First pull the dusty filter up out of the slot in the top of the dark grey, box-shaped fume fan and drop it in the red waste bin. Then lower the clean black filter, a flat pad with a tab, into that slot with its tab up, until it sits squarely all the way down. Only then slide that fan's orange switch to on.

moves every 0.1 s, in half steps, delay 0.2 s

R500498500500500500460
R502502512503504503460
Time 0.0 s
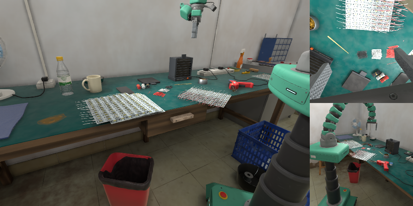C524 R556499484500600500472500404110e587405440

R503508529505510506460
R504516551510520512461
R502526574515528518500
R505530587519532523500
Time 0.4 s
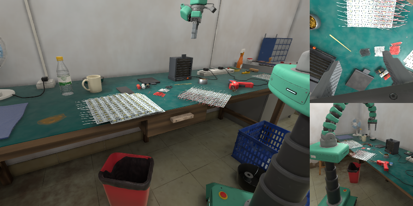C524 R556501490496600504464502407069e588407443

R505532597521534525500
R507530599522536526500
R507530601522538526500
R507528599523536525500
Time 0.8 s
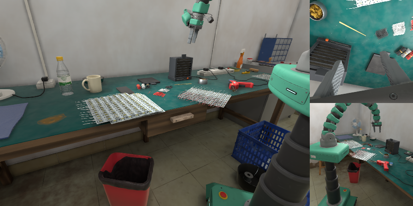C524 R556508510482597519442506419064e594414452

R508528600523536525500
R510528599523536525500
R508524597522536523500
R507518580519530520500
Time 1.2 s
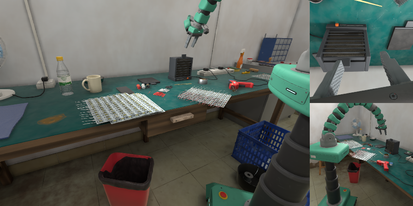C524 R558515530474589538422504437064e597423461

R505514556516520516500
R504508533511512509500
R502502522508508506500
R502498512
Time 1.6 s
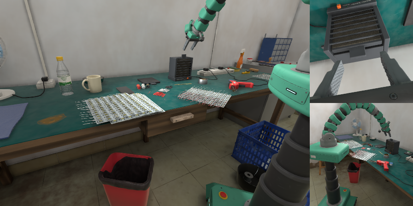C524 R559519543472582550413500450064e598429465

hold
hold
hold
R500496500500502500500
R500500503
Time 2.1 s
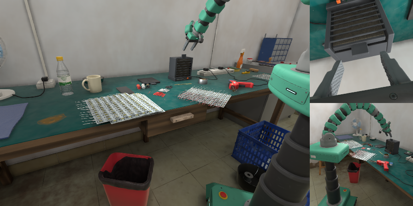C524 R559519545471580553412500452064e598431466

R496512514500500500500
R492528525
R487542537
R485550541
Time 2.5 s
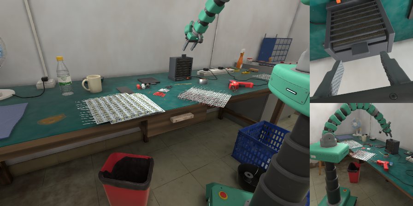C524 R558521547472580553412500453064e597434469

R487540537
R491530523
R494516515
R496508508
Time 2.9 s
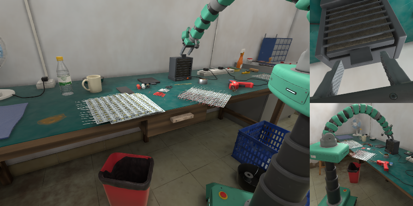C524 R555531554472581552412500453064e594444475

hold
hold
hold
hold
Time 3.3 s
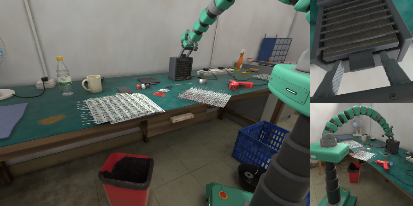C524 R554532556472580553412500453064e593446476

hold
hold
R503496500
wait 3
R500498500500498500460
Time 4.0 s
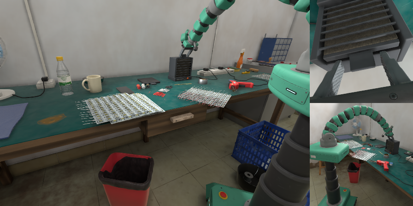C524 R555532556472580553412500453064e593446476

R500498500500498500460
R502498499500500500460
R500496497500500500460
R500496500501500502461
